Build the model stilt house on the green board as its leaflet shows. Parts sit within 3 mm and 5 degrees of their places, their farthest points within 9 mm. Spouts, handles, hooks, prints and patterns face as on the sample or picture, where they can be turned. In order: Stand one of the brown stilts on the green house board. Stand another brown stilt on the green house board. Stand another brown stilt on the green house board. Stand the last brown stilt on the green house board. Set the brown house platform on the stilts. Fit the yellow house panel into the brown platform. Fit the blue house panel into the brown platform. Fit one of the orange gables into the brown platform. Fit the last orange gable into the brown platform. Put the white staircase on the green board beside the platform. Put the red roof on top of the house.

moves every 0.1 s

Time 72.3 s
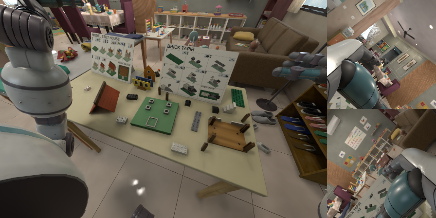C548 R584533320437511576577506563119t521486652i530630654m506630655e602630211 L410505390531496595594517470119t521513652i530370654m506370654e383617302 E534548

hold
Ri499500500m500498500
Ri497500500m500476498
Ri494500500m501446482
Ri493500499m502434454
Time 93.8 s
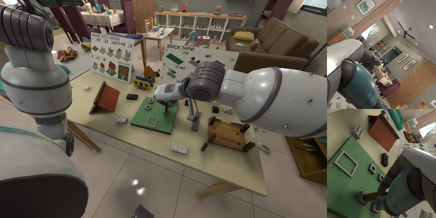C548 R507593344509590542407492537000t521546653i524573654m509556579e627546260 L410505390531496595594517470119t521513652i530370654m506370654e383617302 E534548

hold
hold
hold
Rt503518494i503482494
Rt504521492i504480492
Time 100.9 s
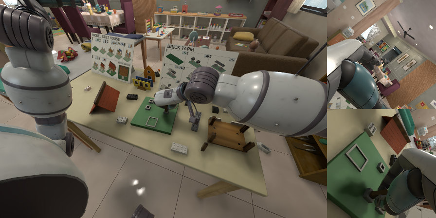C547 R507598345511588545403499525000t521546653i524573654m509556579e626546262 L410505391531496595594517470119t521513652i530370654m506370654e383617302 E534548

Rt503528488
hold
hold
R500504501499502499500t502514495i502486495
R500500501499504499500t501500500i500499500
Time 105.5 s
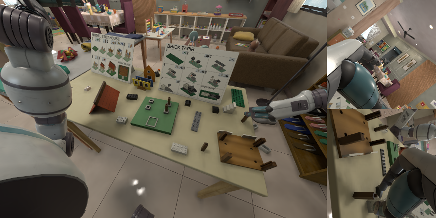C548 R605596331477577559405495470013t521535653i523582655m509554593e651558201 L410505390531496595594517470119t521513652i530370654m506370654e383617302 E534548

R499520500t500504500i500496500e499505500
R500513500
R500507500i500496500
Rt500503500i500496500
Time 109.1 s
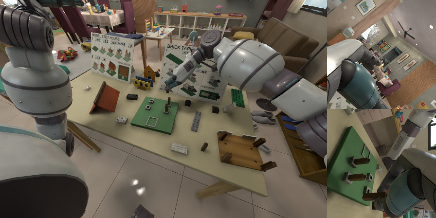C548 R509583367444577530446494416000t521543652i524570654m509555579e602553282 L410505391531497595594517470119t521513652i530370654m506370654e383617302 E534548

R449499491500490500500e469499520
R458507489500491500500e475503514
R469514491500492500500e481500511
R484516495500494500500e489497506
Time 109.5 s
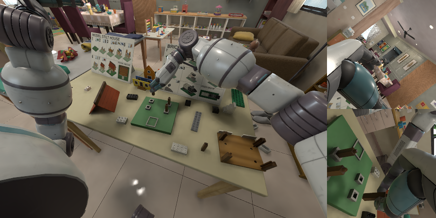C548 R489586363441578522460495409000t521543652i524570654m509555579e591553289 L410505390531496595594517470119t521513652i530370654m506370654e383617302 E534548

R495512498e497496502
R500506500t503512497m500501499e500497500
Re501498500
hold
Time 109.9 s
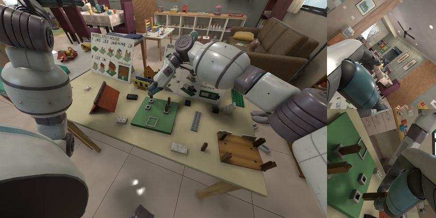C548 R487589363440578520462495408000t522543652i524570654m509556578e590551290 L410505391531496595594517470119t521513652i530370654m506370654e383617302 E534548

hold
R500504500499499501500
R500509501498498502500
R500511501498498502500
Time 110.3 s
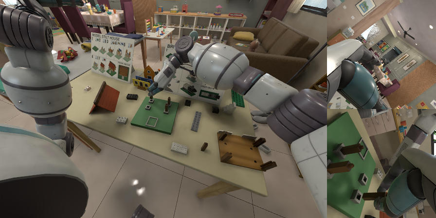C547 R487590363439577518463493407000t522543653i524570654m509556578e589553290 L410505390531496595594517470119t521513652i530370654m506370654e383617302 E534548

R499510501498499502500
R500506500
hold
hold
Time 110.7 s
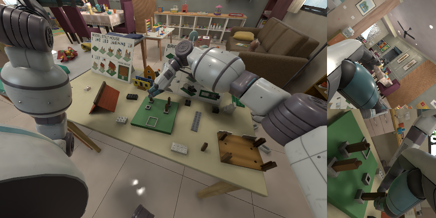C548 R487593363437576516464491407000t522543653i524570654m509556578e588555290 L410505390531496595594517470119t521513652i530370654m506370654e383617302 E534548

R500500500
Rt502514496
Ri502486495
Rt502515495
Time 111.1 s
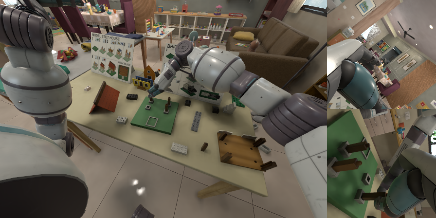C548 R487593363438576517464491407000t522543653i524570654m509556578e588555290 L410505390531496595594517470119t521513652i530370654m506370654e383617302 E534548

R500501500
R500502500500500499500
R500503500
R500504500
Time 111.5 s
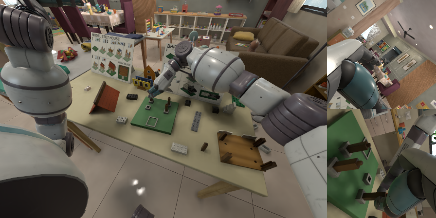C548 R487594363438577516464491407000t521543652i524571654m509556578e588555290 L410505390531496595594517470119t521513652i530370654m506370654e383617302 E534548

R500506500e500500500
R500507500
R500507500
R500500500
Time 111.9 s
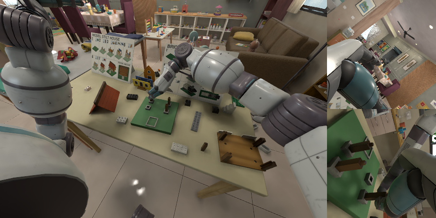C547 R487595363438577517464491407000t520544652i524571655m509556578e588556290 L410505390531496595594517470119t521513652i530370654m506370654e383617302 E534548

R500498501
hold
hold
hold
hold
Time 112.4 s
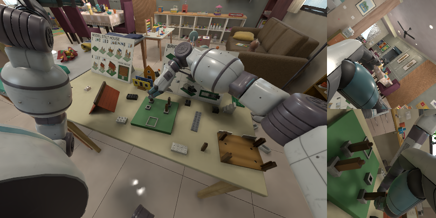C548 R487595363438577516464491407000t522543652i524571655m509556578e588556290 L410505390531496595594517470119t521513652i530370654m506370654e383617302 E534548

R501500500t504521493i504479492m500500501
R501502500500500501500t505526490i505473489
R501504500t505527489i505473488
R501505500500501501500t505528489i505472487
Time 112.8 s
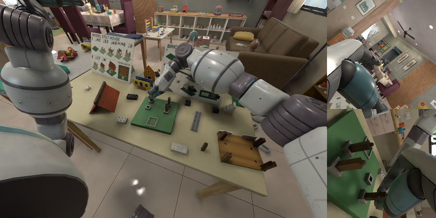C547 R487595363437576517464491407000t521544652i524570655m509556579e588556290 L410505390531496595594517470119t521513652i530370654m506370654e383617302 E534548

R501507500
R501509500500501501500
R500509501
R500510501
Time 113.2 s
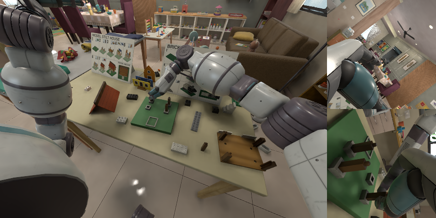C547 R487596363437575517463490408000t520544652i524570655m509556579e589558289 L410505391531496595594517470119t521513652i530370654m506370654e383617302 E534548

R500509501499501500500
hold
hold
hold
R499502501t504515495i503484494
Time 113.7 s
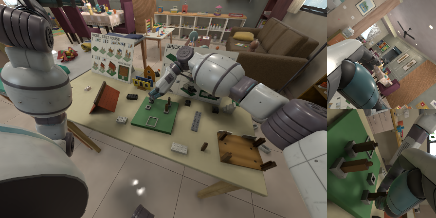C547 R488597363436575517462489408000t520544652i524570655m509556579e589559289 L410505391531496595594517470119t521513652i530370654m506370654e383617302 E534548

R499500501t500501500i500498500
R499500501t500499500i500501500
hold
Rt500500499i500500499
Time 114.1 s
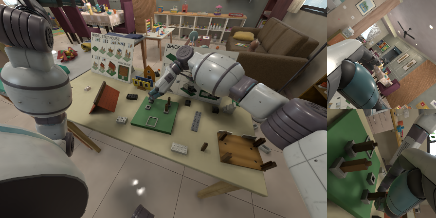C548 R487597363437575517462489408002t520542652i524573655m509556579e589559289 L410505390531496595594517470119t521513652i530370654m506370654e383617302 E534548

Rt500499500
Rt500496500i499504500
Rt501491501i499510500m500498504
Ri499510500m500499505
Rt501496501i499505500m500499509
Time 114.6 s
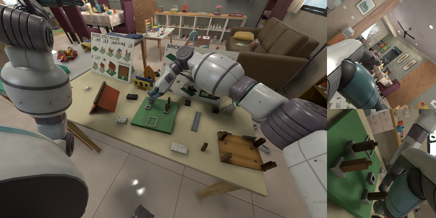C548 R487597363437575517462490408010t521536653i523579655m509554581e589559289 L410505390531496595594517470119t521513652i530370654m506370654e383617302 E534548

R500498500
R500493500i500499500m499501505
R501487499m499500503e502491501
R501480499m500500503e503487501
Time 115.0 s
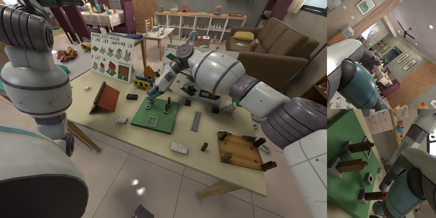C548 R487595363437575517462490408014t521534653i523582655m508554590e589558289 L410505391531496595594517470119t521513652i530370654m506370654e383617302 E534548

R504475495m500500503e508487499
R513476485e520490491
R524481474e534494481
R533487463501500500500e544498472
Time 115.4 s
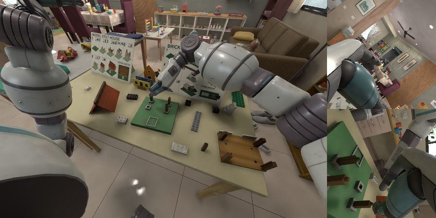C548 R491586359437576518462490408014t521534653i523582655m509554592e597553285 L410505390531496595594517470119t521513652i530370654m506370654e383617302 E534548

R537494457e548502466
R539498455500500500500e548502462
R539501455e544504461
R539501455499500499500e542505458
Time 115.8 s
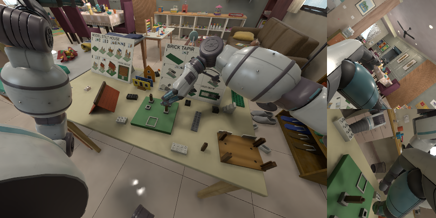C548 R508583340438576520461492408014t521534653i523582655m508554592e616553270 L410505390531496595594517470119t521513652i530370654m506370654e383617302 E534548

R539502455500500499500e539505457
R539502455e537503455
R539502455499500500500e535502453
R539502455499500500500e532501452
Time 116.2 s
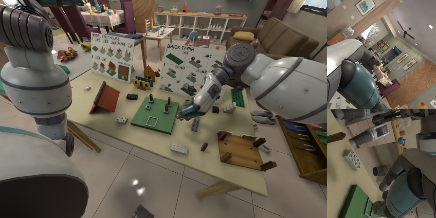C548 R523584321439576521460493409014t521534653i523582655m508554592e632554251 L410505390531496595594517470119t521513652i530370654m506370654e383617302 E534548

R539504455e530501450
R538506456500500499500e527501448
R536509458e523502449
R531512465e518503455
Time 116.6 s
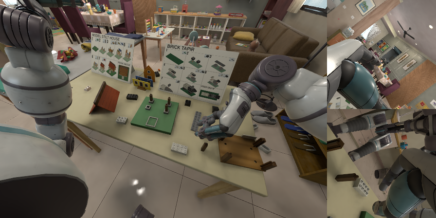C548 R539586303439576522459494409014t521534653i523582655m508554592e644555230 L410505391531496595594517470119t521513652i530370654m506370654e383617302 E534548

R524515473
R513516485499500499500
R505512494
R501507499
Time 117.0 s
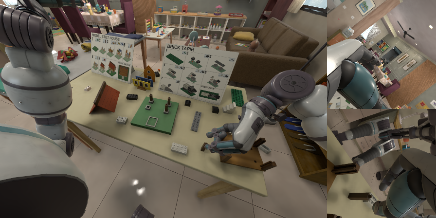C547 R545592295440577522459494409014t521534653i523582655m508554592e647557220 L410505391531496595594517470119t521513652i530370654m506370654e383617302 E534548

hold
hold
hold
R500504500
R500509500
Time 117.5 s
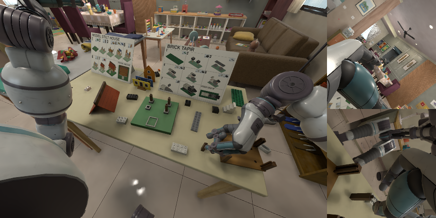C548 R546593295440577521459493409014t521534653i523582655m508554592e647558220 L410505391531496595594517470119t521513652i530370654m506370654e383617302 E534548

R499517501e499506500
R499521501501499500500t500503500i500499500e499507500
R500519500t500506500i500495500e499507499
R500513500
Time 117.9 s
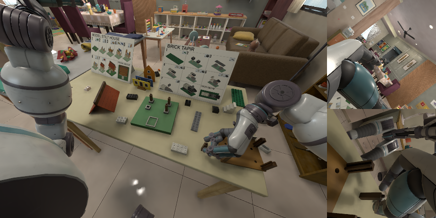C548 R545600295440577521460494409010t521537653i523581655m508554592e646560219 L410505390531496595594517470119t521513652i530370654m506370654e383617302 E534548

R500506500t500505500i500495500
Rt500505500i500495500
Rt500505500i501495500
Rt500505500i501495500
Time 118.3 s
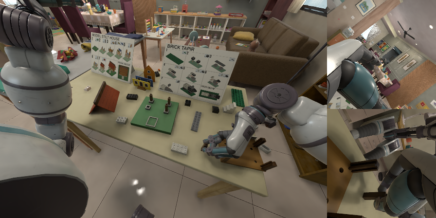C548 R545601295440577521460494409001t521543654i524574655m508554592e646561219 L410505390531496595594517470119t521513652i530370654m506370654e383617302 E534548

Rt500501500i500499500
Rt501506498i501494498m500500499
Rt501511496i501489496m500499496
Rt501514495i502486495
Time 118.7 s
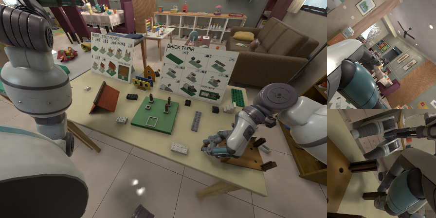C548 R545601295440577521460494409000t521544653i524573655m508554591e646561219 L410505390531496595594517470119t521513652i530370654m506370654e383617302 E534548

Rm500500496
Rt501514496m500500496
R500499500t502514496m500500496
R500495500m500500496
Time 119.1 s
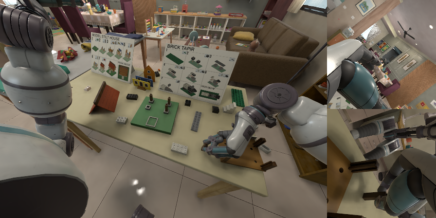C548 R545601295440577521460494409000t521545653i524572655m509554586e646561219 L410505390531496595594517470119t521513652i530370654m506370654e383617302 E534548

R499490501
R493483506500499500500m500500496
R485479514e494491523
R473479524499499500500m500500497e488491537
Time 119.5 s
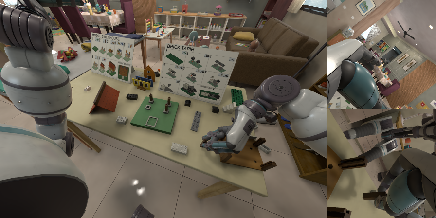C547 R542595298440577521461494408000t521545653i524572655m509554581e645559224 L410505390531496595594517470119t521513652i530370654m506370654e383617302 E534548

R465482533m500501498e481493548
R459486537499499500500e476497553
R458489538499499501500e473497552
R458491538e470497550
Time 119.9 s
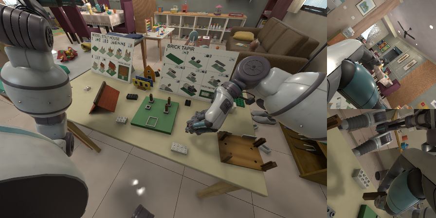C548 R527589312439577518462492408000t521545653i524572655m509555579e636557245 L410505390531497595594517470119t521513652i530370654m506370654e383617302 E534548

R458492538500500501500e468497547
R457492538500500500500e465495547
R457493539500499500500e463496545
R458493539e461496543
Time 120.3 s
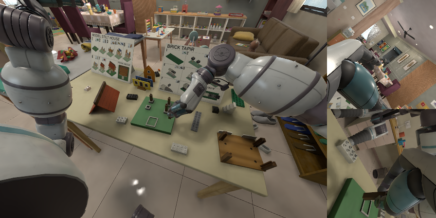C548 R509586328439577516464491407000t521545653i524572655m509555579e621555265 L410505390531497595594517470119t521513652i530370654m506370654e383617302 E534548

R458494539500500501500e459496540
R458496538500500501500e457495538
R459499537500500501500e456496535
R464504533500500500500e460499528
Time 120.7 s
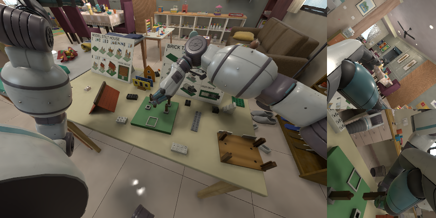C548 R492584344438577514465489407000t521545653i524572655m509555579e604553281 L410505390531497595594517470119t521513652i530370654m506370654e383617302 E534548

R472509526500500500500e467502521
R484512515e481505511
R494512507e493506503
R501507502
